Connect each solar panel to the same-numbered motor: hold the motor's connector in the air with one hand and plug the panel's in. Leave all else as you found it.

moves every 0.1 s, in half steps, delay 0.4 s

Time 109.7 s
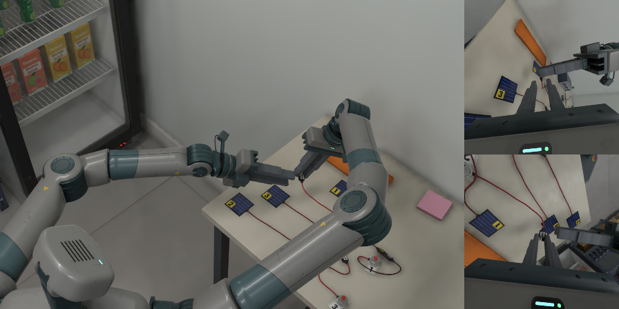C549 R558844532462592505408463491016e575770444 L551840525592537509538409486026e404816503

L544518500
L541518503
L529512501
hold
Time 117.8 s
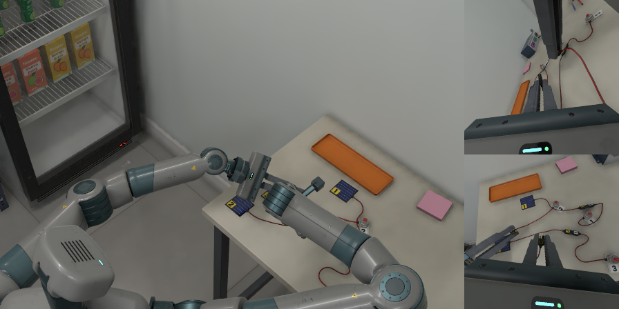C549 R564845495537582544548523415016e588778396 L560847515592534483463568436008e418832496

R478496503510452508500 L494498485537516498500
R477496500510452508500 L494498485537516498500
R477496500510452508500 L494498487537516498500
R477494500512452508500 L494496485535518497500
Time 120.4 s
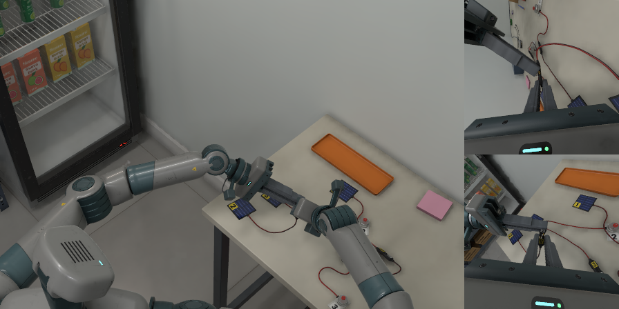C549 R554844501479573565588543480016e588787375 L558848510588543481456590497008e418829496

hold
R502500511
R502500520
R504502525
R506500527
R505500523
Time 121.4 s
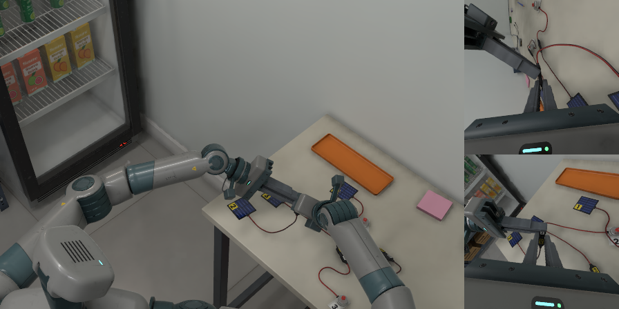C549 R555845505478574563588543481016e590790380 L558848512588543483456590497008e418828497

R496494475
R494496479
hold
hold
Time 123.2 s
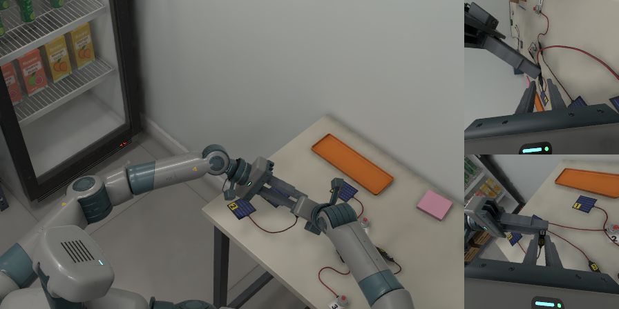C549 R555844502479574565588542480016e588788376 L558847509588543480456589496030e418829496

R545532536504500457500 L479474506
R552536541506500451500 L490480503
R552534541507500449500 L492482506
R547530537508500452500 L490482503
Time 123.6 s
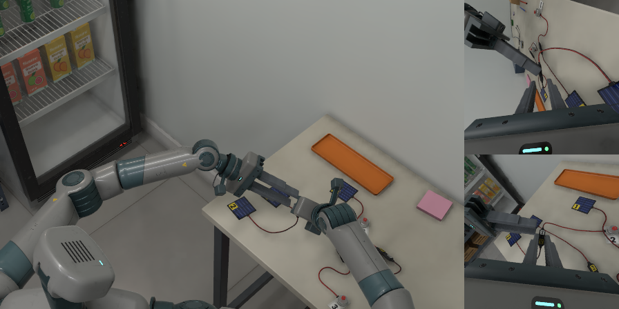C549 R556846504483574565591538481016e589788379 L549843512588543481456590496030e408826501

R535530529506502464500 L490484503
R520534515503502478500 L493486502
R509536505 L496488501
R502536501501500496511 L496490501
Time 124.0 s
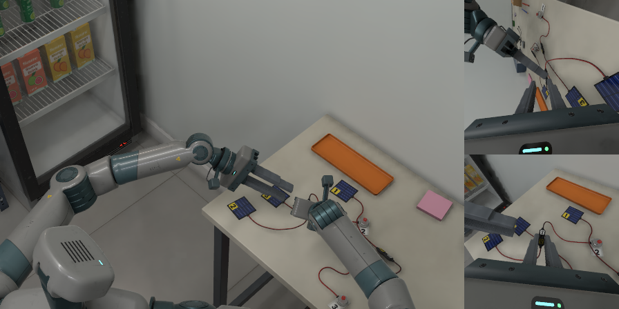C549 R565852510503574567598513482016e591791387 L548839513588543480456589496030e407825502

R499524497 L496492499
L496494499
hold
hold
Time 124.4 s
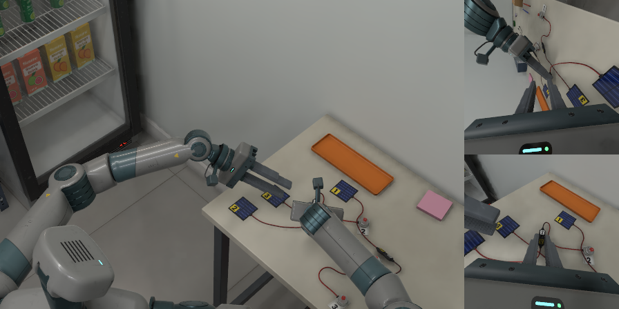C549 R568858514513572568598500481016e593795391 L547838514588543480455589496030e407824502

hold
hold
hold
R498458499e501504498
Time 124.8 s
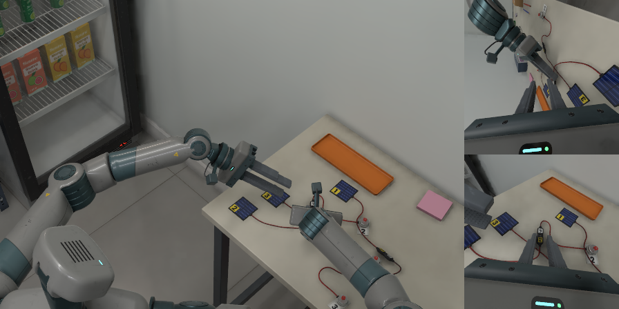C549 R568861513513572569598500482027e593795391 L547837514588543480455589496030e407824502

R499420496500500500537e495488490 L495496496500500500534
R496392480e489470471 L479486488
R494392456e481450451 L460472480
R490396437 L441458474
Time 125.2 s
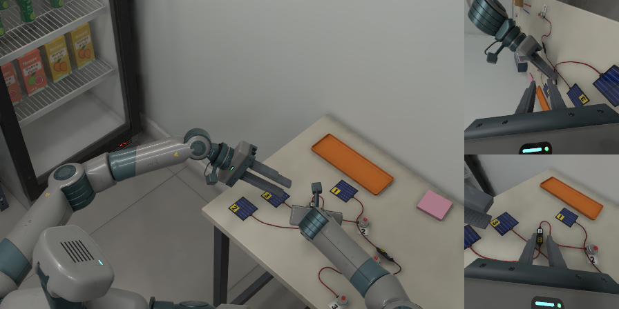C549 R568861513513572568598500482027e593795391 L547837514588543480456589496030e407824502

R492400425 L431452468
R492404419 L426452464
R493410422 L427452467e428466520
R493436445 L447466476e450472510
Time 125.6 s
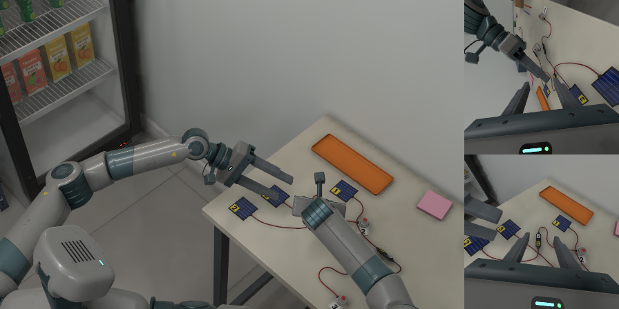C549 R568845510513572568598500482064e590788383 L543835512588543480456589496064e401821504

R495466471 L471480486
hold
R501498498
hold
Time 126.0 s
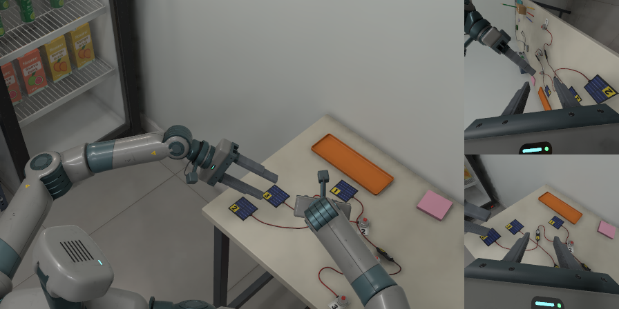C549 R567829497513572569598500481064e583777368 L532827507588543481456590496064e388815508

hold
hold
hold
R498498499
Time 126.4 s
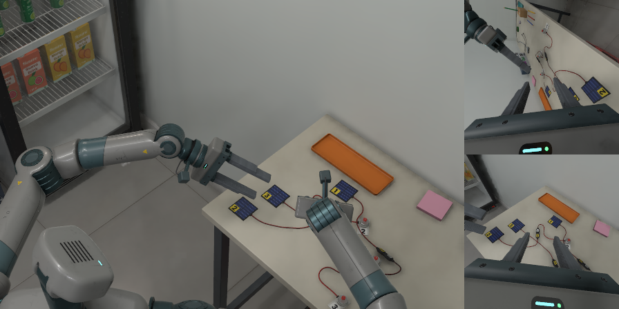C549 R567827495513572568598500482064e582777367 L530826506588543480455589496064e388815508

hold
R496496499
hold
hold
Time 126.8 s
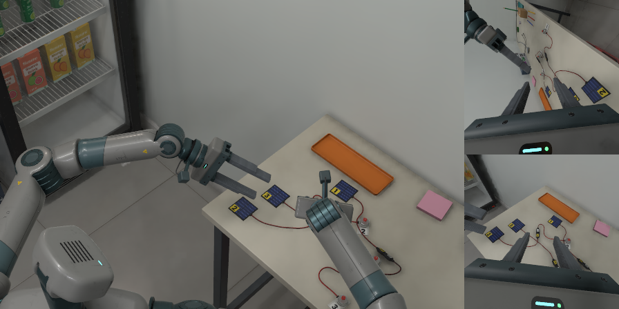C549 R567827495513572568598500482064e582777367 L530826506588543480455589496064e388815508

hold
hold
hold
hold
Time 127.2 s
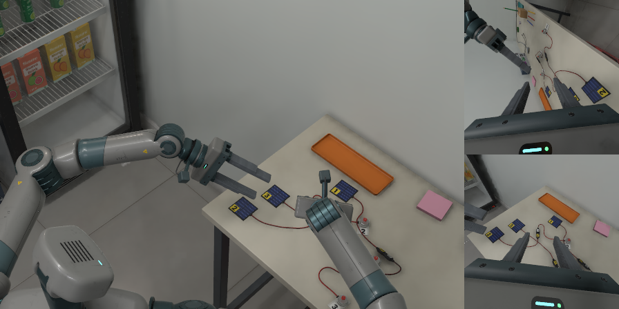C549 R567827495513572568598500482064e582777367 L530826506588543480455589496064e388815508

hold
hold
hold
hold
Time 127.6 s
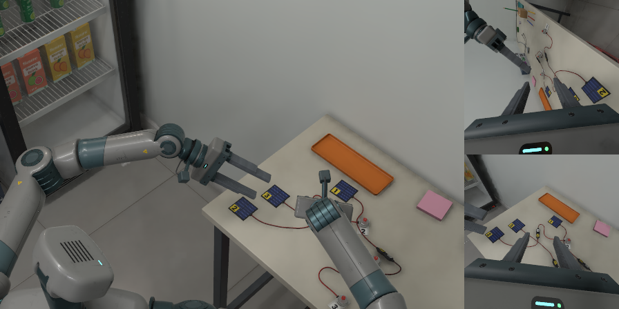C549 R567827495513572568598500482064e582777367 L530826506588543480455589496064e388815508

done
